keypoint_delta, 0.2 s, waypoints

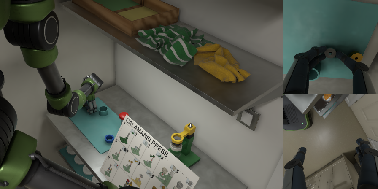R 243 974 394, 0 100 0, 100 0 7, 126, tips 0 -75 146, 12 74 147, -12 74 147. L -253 1060 1276, 0 100 0, -64 0 77, 24, tips 0 22 145, 12 -19 147, -12 -20 146. Base. Camera 1088, 2 59 80, 100 -4 0

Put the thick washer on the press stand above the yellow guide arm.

R500500500500500500500500500 L500500500503500497497500504t500501500i500499500m500503500 B500500500
